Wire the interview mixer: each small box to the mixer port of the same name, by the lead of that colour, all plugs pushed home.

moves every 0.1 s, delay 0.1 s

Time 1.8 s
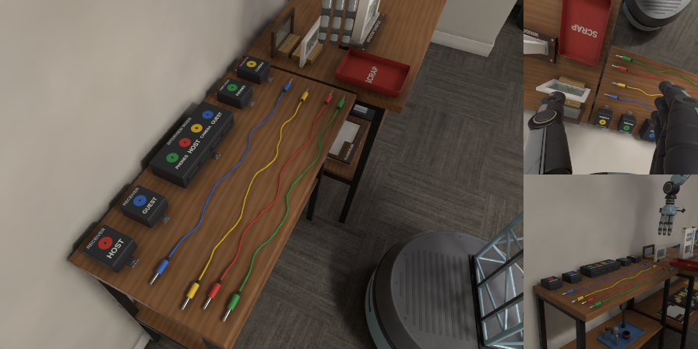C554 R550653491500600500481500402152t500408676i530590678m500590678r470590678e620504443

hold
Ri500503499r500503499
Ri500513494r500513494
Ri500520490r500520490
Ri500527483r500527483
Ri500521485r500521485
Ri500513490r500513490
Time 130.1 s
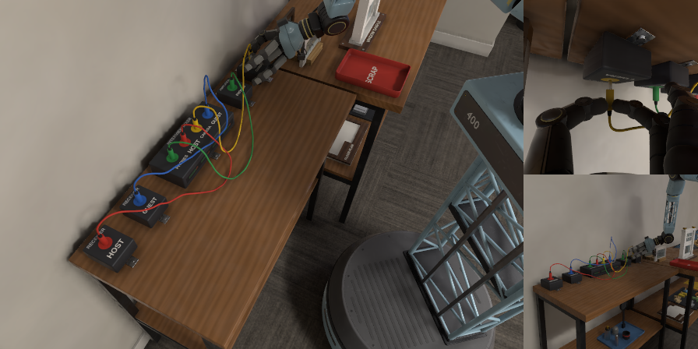C554 R490698509411546495506500400006t500483659i530606671m500512661r470606671e562561466

R500494500t500496498i500519487m500507498r500516489
R500489500t500496499m500508500r500510492
R497487500m500503500r500506495
R494490500t500499500m500500501
R495494500t500501501i500501499
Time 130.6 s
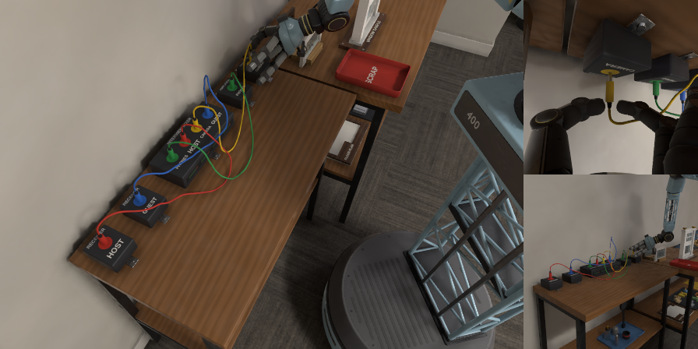C554 R489694509411546495506500400017t500479657i530624658m500519660r470624657e561557464

hold
Rt500501500
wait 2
R500501500t500501500m500498500
Rt500504500m500495500
Rm500495500
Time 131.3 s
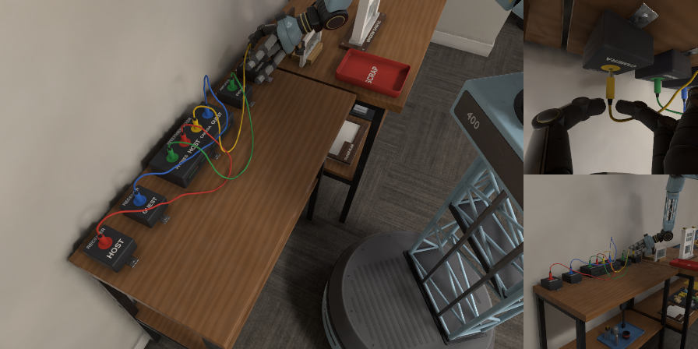C554 R488693509411546495506500400012t500481658i530624657m500516660r470625657e561557464

Rt500504500m500495500
R500501499t500504500m500495500
R500502499t500504500m500495500
R500506500t500499500m500498500
R500510500t500508495i500497503m500486491r500497503
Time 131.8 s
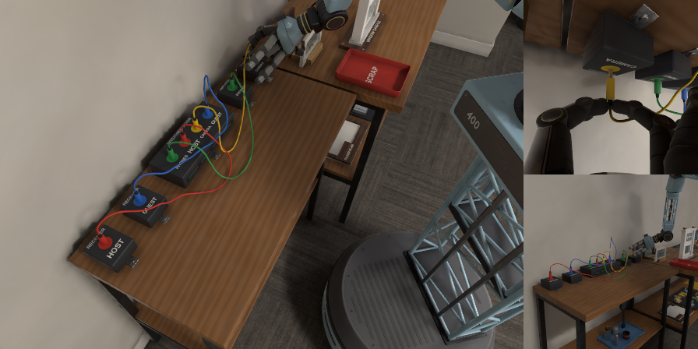C554 R488694509411546495506500400003t500485658i530624657m500511661r470625657e561558464

R500513499t500517489i500493506m500473480r500493506
R500513500t500524483i500493506m500465470r500493506
R501515499i500492506m500466472r500492506
R502517499i500492506r500492506
R502513499t500522485i500492506r500492506
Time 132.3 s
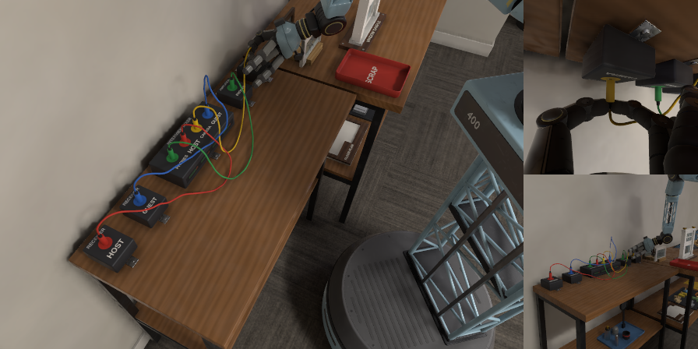C554 R487699509411545495506500400000t500486656i530614665m500509659r470615665e560562465

Ri500492505r500492505
Ri500492505r500492505
Ri500493504r500493504
Ri500492505r500493504
hold
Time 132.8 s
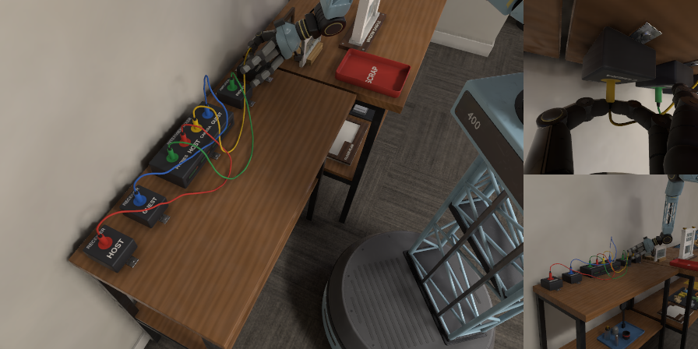C554 R487699509411545494506500400000t500486656i530607671m500509659r470603673e560562465

Rr500495502
Ri500495503r500496502
Ri500496502r500496502
Rr500496502
R503508498t500520487i500498501m500469476r500499500
R503504499t500509494i500505497m500484489r500512493
R503501499t500496500i500511493m500504499r500519489
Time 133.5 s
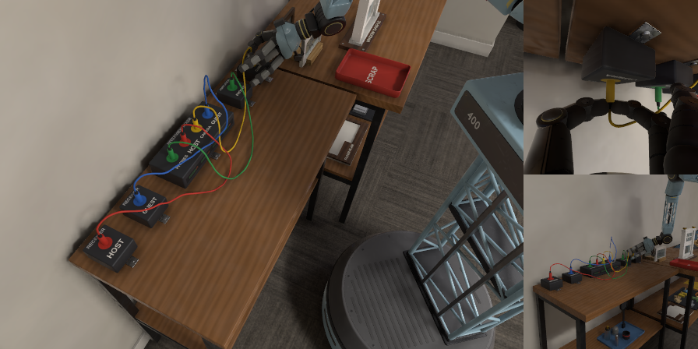C554 R487698509411546494506499400000t500486657i530606671m500509659r470600674e560562465

R503500499t500492501i500511493m500511501r500521487
R504495498t500492501i500511492m500512501r500515489
R506486497t500493502r500510491e507486500
R513474493t500497501i500505495m500503501r500506495
R521464487i500505495
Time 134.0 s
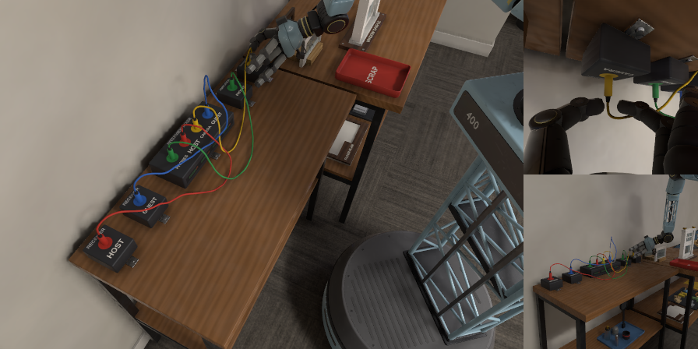C554 R491693508411546495505500400021t500477658i530620661m500521660r470624658e563556465

R527459481t500501500
R530459477
R532460477
R534462478
R533465480
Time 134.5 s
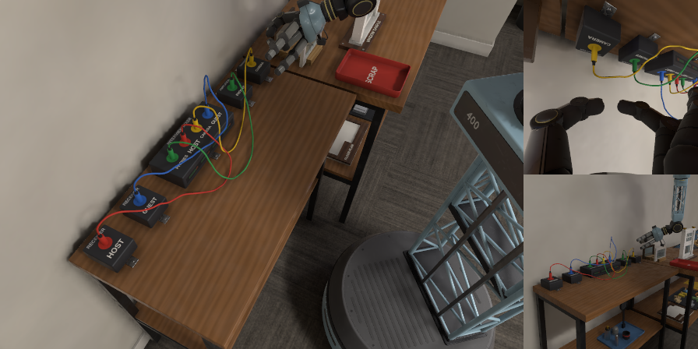C554 R506673498411546496505500400020t500478658i530624657m500521660r470625657e569533458

R530469483
R525475487
R518482490
R511489494
R505495497
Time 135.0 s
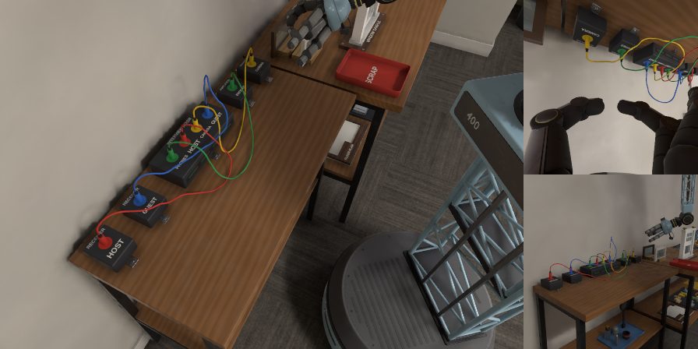C554 R518661491411546495505500400020t500478658i530624657m500521660r470625657e576521453

hold
hold
hold
hold
hold
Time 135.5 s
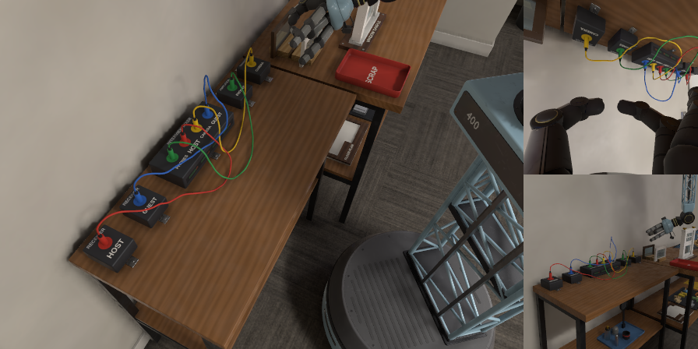C554 R518661491411546495506500400020t500478658i530624657m500521660r470625657e576521453

hold
hold
hold
hold
hold
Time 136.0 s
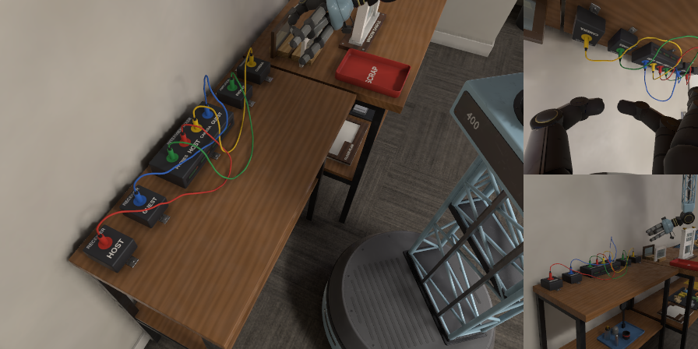C554 R518661491411546495506500400020t500478658i530624657m500521660r470625657e576521453

done
